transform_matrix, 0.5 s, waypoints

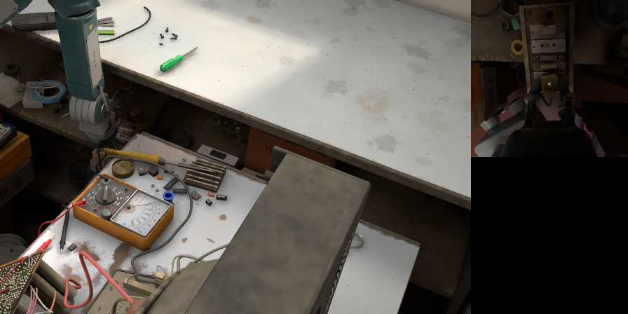R 382 252 657, 19 37 -91, 87 -49 -1, 26. Camera 422 -893 1711, 16 71 -68, 99 -14 9
matrix: 0.446 0.874 0.192 0.382 0.793 -0.486 0.367 0.252 0.414 -0.011 -0.910 0.657; gripper: 0.026

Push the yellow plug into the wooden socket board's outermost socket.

matrix: 0.446 0.874 0.192 0.382 0.794 -0.485 0.367 0.253 0.414 -0.011 -0.910 0.648; gripper: 0.016
